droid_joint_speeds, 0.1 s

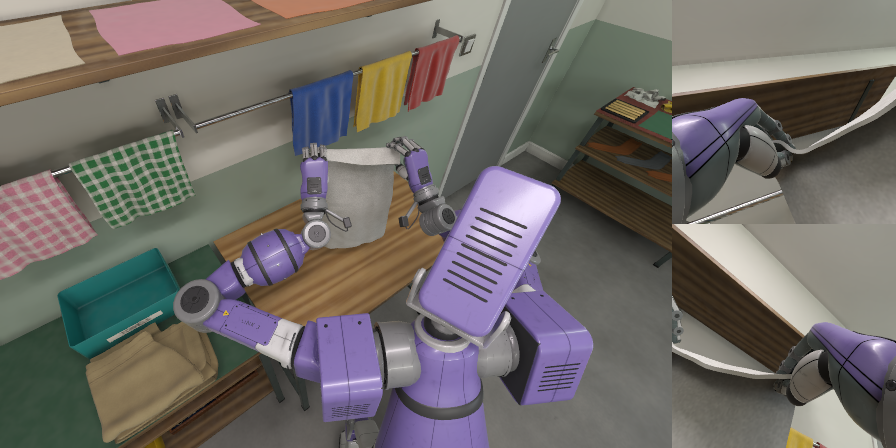R joints 91 32 -55 127 -25 -55 77, 544 9 530, 91 40 -8, 9 0 100, 0, tips 16 43 122, 20 57 126, 4 58 126, -13 51 122. L joints 113 69 -78 135 -26 -64 98, 543 202 530, 100 -4 -8, -8 1 -100, 0, tips 17 -49 121, 25 -59 126, 4 -54 125, -13 -50 122. Torso joints 437. Base. Camera -156 241 1052, 65 -8 -75, -11 -99 2

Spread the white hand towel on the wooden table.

[0.00, -0.02, -0.01, -0.02, -0.01, 0.00, 0.00, 1.00, 0.000, 0.000, 0.000, 0.000, 0.000, 0.000, 0.000, 0.000, 0.000, 0.000, 0.000, 0.000, -0.01, 0.01, 0.00, -0.02, -0.01, 0.02, 0.02, 1.00, 0.000, 0.000, 0.000, 0.000, 0.000, 0.000, 0.000, 0.000, 0.000, 0.000, 0.000, 0.000, 0.000, 0.107, 0.136, -0.52]
